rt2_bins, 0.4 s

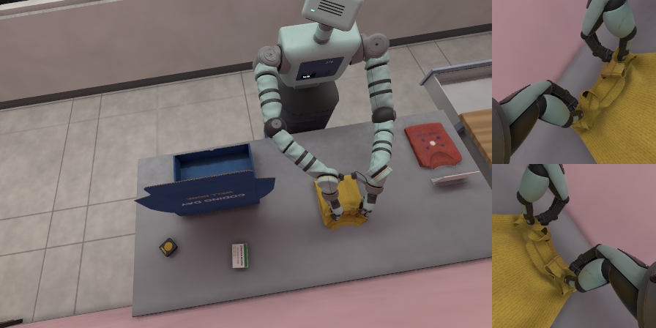R 715 -36 850, 7 2 -100, 96 26 8, 3, tips 13 34 103, 18 49 105, 3 49 104. L 716 85 850, 7 -2 -100, -97 23 -7, 1, tips 14 -36 103, 17 -49 104, 3 -49 105. Base. Camera 886 -379 1889, -40 0 -92, 12 99 -6

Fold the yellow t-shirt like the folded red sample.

0 120 127 124 126 135 128 255 128 128 128 128 128 128 128 128 128 120 129 124 130 135 128 255 128 128 128 128 128 128 128 128 128 128 128 128
